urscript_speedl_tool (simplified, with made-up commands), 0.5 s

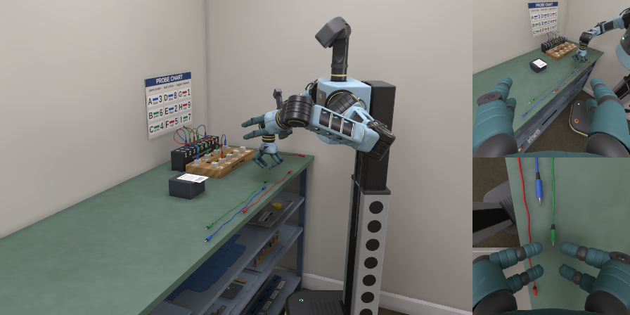R 144 622 1918, -1 100 0, -90 -1 43, 21, tips 19 -18 109, 19 19 109, -19 18 109, -19 -19 109. L 92 293 1297, -31 40 86, 94 0 33, 112, tips 19 66 131, 19 -66 131, -19 -66 131, -19 66 131. Base. Camera 685, 0 28 96, 100 0 0

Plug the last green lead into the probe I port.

right: speedl(in_tool([-0.002, 0.000, 0.002, 0.00, 0.00, 0.00]), a=5)
right: rq_move(208)
right: set_thumb([0.000, 0.000, 0.000])
right: set_index([0.000, 0.000, 0.000])
right: set_middle([0.000, 0.000, 0.000])
right: set_ring([0.000, 0.000, 0.000])
left: speedl(in_tool([0.000, 0.000, 0.000, 0.00, 0.00, 0.00]), a=5)
left: rq_move(0)
left: set_thumb([0.000, 0.000, 0.000])
left: set_index([0.000, 0.000, 0.000])
left: set_middle([0.000, 0.000, 0.000])
left: set_ring([0.000, 0.000, 0.000])
set_base([0.000, 0.000, 0.000])
